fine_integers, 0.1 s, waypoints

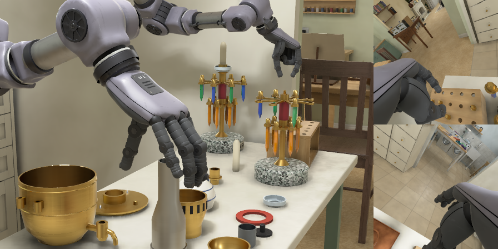R 600 -440 270, 0 0 -100, 100 0 0, 96, tips 15 -12 123, 26 105 124, 5 106 125, -16 106 122, -40 102 103. L 449 560 280, 0 0 -100, -71 -70 0, 12, tips 15 -27 124, 22 -65 125, 5 -43 74, -11 -40 66, -27 -38 59. Base. Camera 989 -1107 506, -45 86 -22, 88 47 1
59987,-43969,27009,-22200,-22208,-11,9600,1501,-1203,12307,2592,10541,12444,500,10632,12533,-1610,10617,12175,-3972,10201,10319,44929,55956,27993,-28948,12173,41,1193,1530,-2739,12416,2209,-6524,12533,500,-4340,7433,-1132,-4016,6557,-2705,-3759,5916,0,0,0

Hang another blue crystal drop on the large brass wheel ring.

59973,-44002,26951,-22217,-22217,5,9600,1499,-1201,12307,2591,10539,12445,500,10631,12533,-1610,10615,12175,-3972,10200,10320,42887,60436,25035,-28617,12925,23,1127,1515,-2784,12418,2262,-6524,12533,500,-4312,7347,-1140,-4015,6567,-2739,-3772,5852,11,-17,3
